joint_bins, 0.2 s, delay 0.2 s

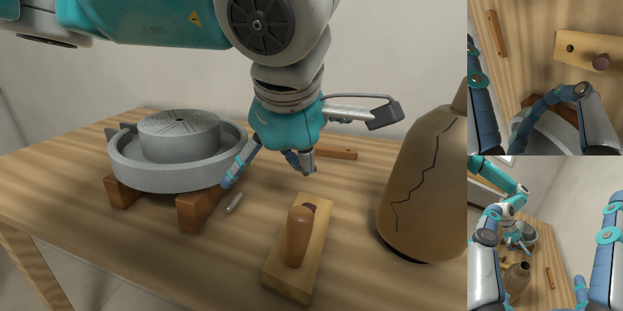R joints 41 40 9 109 114 -78 77, 432 -190 412, 10 99 -11, 96 -12 -26, 126, tips 0 -73 123, 92 0 112, 0 72 123, -92 0 112. L joints 71 37 -75 122 -139 97 -34, 443 107 114, 57 6 -82, -51 -75 -42, 0, tips 0 8 112, 96 0 109, 0 -3 111, -96 0 109. Torso joints 441. Base. Head 28 28. Camera 157 43 262, 78 41 -47, 47 -88 0

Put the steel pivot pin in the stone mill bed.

128 128 128 128 128 128 128 255 128 128 128 128 128 128 128 128 128 128 128 128 122 131 124 122 121 118 127 1 128 128 127 126 128 129 128 130 126 130 128 130 128 128 128 128 128 128
